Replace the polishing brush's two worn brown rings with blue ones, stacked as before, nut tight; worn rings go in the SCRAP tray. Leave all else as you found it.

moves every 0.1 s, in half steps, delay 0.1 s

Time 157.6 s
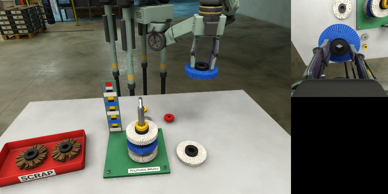C534 R544558390500600501400500508046e584532463

R405498453498490501500e433500437
R404504451500492500500e428498441
R404506451500492500500e424498447
R405508453498490501500e421500451
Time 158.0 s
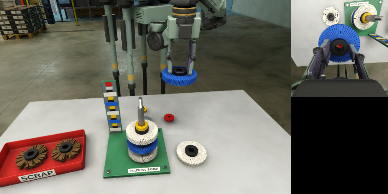C534 R524558380500600501400500501046e568531450

R406510452498490501500e416504455
R412512456498492501500
R423514461498494501500
R447510472498494501500
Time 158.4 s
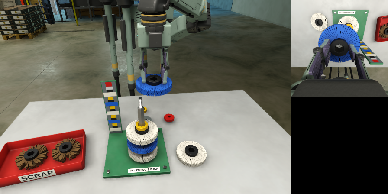C534 R503560369500600501400500494046e550532439

R467506483
R486502493
R497502497
hold
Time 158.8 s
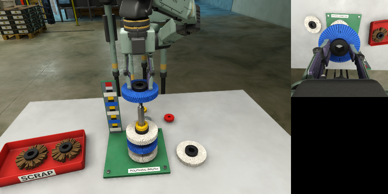C534 R495562365500600500400500491046e541533435

hold
R501512502
R501526502
R502546499
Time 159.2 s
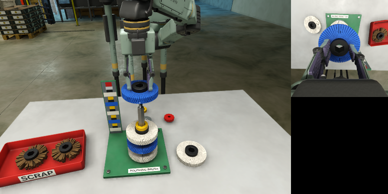C534 R495563365500600500400500491046e542533435

R502556499
R500552500
R498542501
R500546500
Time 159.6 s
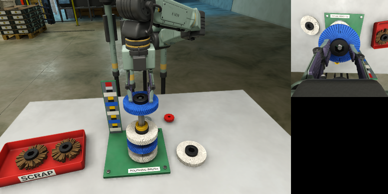C534 R495574365500600500400500491046e546538435

R500556500
R500560500
R501556502
R501542502
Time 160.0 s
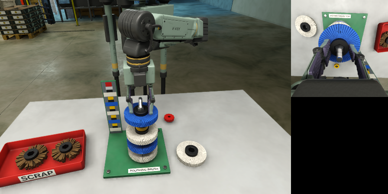C534 R495585365500600500400500491046e550543434

R500522500
R500508500
R500504500499500498517
R500502500
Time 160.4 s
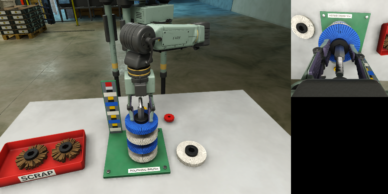C534 R495592365500600500400500491046e552547433

R500502500500500500500
hold
hold
hold
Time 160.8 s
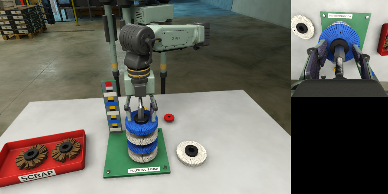C534 R495592365500600500400500491063e552547433

R500488500
R500472500
R500446500
R500426500
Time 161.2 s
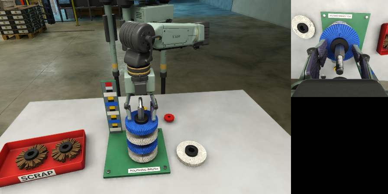C534 R495590365500600500400500491063e551545434

R501416502
R500416504500500500497
R500438515
R500464530
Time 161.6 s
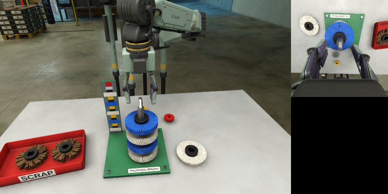C534 R495572365500600500400500491063e547538435

R501496554
R499520576
R500538589
R501548591e567506531
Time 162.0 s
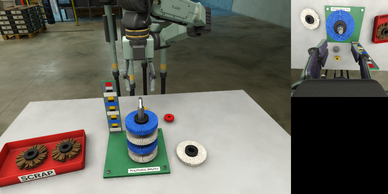C534 R495570377500600499400500491060e555535439

R500556589
R501564586
R501570580
R500574578
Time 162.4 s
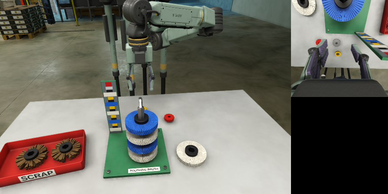C534 R495582396501600499400500491060e568537446

R499576576
R500574574
R500576578
R500574578
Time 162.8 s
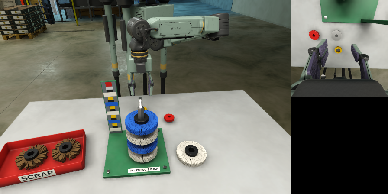C534 R494598412500600499400500491060e577543450

R501574575
R500574572
R501576558
R499570539
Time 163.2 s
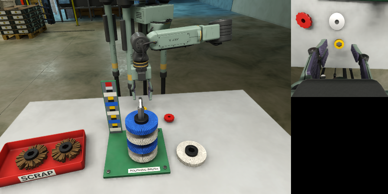C534 R494614429500600499400500491060e582549452

R500554522
R499532509
R501516502
hold
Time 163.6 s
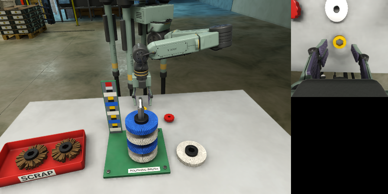C534 R494626435500600500400500491060e582553451

hold
hold
R500508500
R500520500
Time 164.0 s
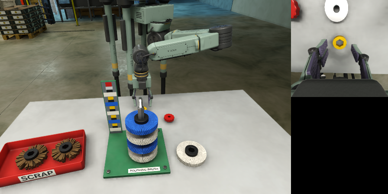C534 R494627435500600500400500491060e582554451

R498532501
R500536500
R500528500
R500518500500500500460
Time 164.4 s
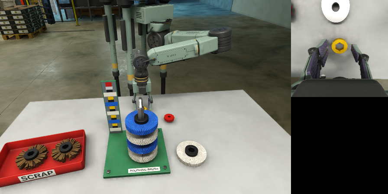C534 R494634435500600500400500491060e582557450

R500510500500500500460
R500504500500500500460
R500500500500500500460
R500500500500500500460
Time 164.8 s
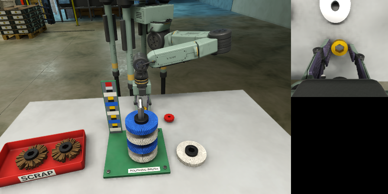C534 R494636435500600500400500491042e582558449

R500500500500500500490
R500500500500500500490
R500500500500500500490
hold
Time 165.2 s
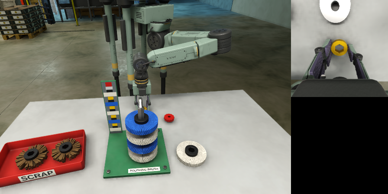C534 R494636435500600500400500491040e582558449

hold
hold
R500488500
R500472500
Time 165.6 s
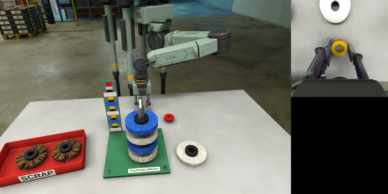C534 R494635435500600500400500491040e582558449

R500446496
R500426489
R500412474
R500408459
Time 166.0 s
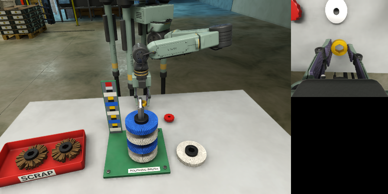C534 R494622433500600500400500491040e582553451

R500412444
R498416434
R499418429
R499416429
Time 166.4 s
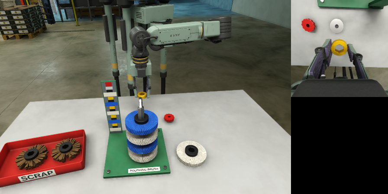C534 R494603420500600500400500492040e580545451

R499418431
R500416428
R499416429
R499422431
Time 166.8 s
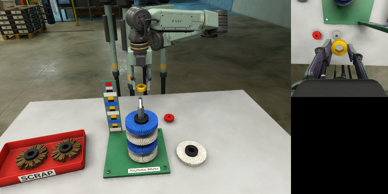C534 R494585405500600501400500491040e573539449

R501424424
R501434419
R500446407
R499464403
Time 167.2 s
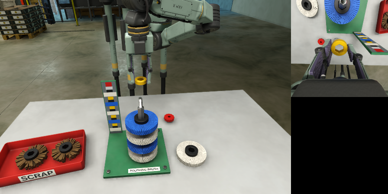C534 R495569388500600501400500492040e563534444

R499482403
R500496411
R501504435
R500508459
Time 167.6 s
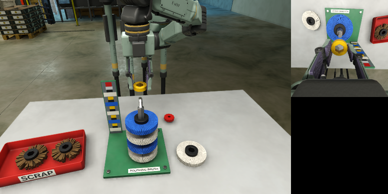C534 R495565369500600501400500492040e548534437

R500506480
hold
hold
hold
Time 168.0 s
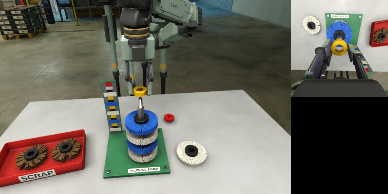C534 R495566365500600500400500492040e543535435

R501514502
R501530502
R500548500
R498560501
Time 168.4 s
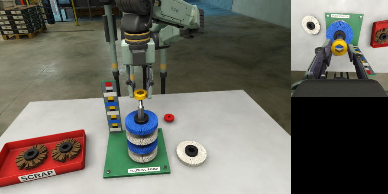C534 R495570365500600500400500492040e545536435

R500554500
R502544499
R500544500
R500548500
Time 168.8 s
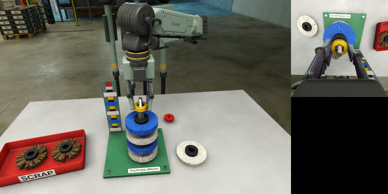C534 R495581365500600500400500491040e549541434

R500538500
R500522500
R501510502
R500504500500500500517
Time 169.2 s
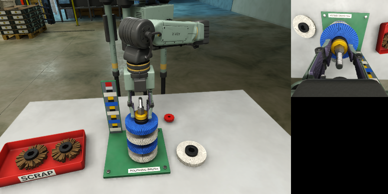C534 R495589365500600500400500492040e551545434

R500504500
hold
hold
hold
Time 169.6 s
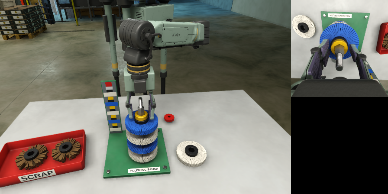C534 R495589365500600500400500492056e551545434

hold
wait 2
R500488500
R500470500
R500444500
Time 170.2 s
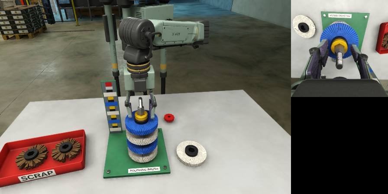C534 R495587365500600500400500491057e551545434

R501424502
R503416501
R511420500500500500509
R536448498
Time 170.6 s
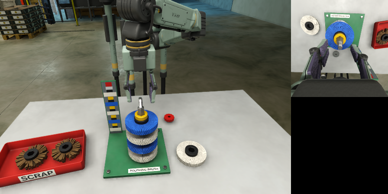C534 R495571365500600500400500492057e547538435

R566474496
R591500495
R596522497
R592550496
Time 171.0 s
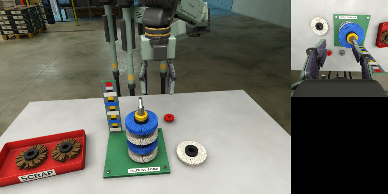C534 R511567365500600500400500492066e552535438

R576570496
R561588496
R549596497e549540514
R544598497
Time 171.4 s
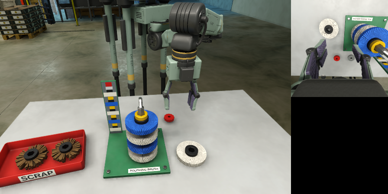C534 R526583364500600500400500492066e566543442

R545598499
R543598499
R542600497
R532594498
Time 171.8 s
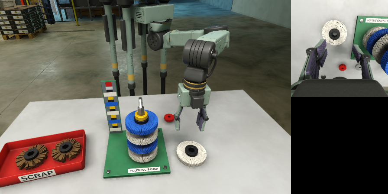C534 R536605364500600500400500492066e574552444

R523584499
R512560502
R504538500
R502516499
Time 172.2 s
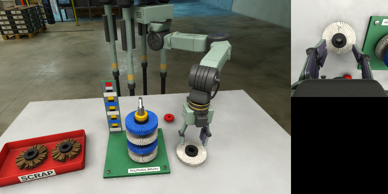C534 R540621364500600500400500492066e578561446

hold
hold
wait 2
R498510501
R498520501
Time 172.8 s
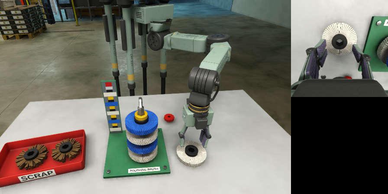C534 R540622364500600500400500492066e579562446

R500530500
R502534499
R500530500
R500520500498498501460
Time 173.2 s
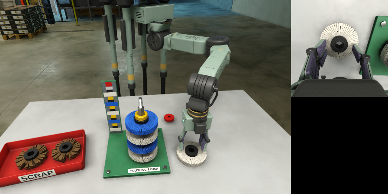C534 R540628364500600500400500492066e579565445

R500510500498500501460
R501504502500500500460
R498502501500500500460
R500502500500500500460
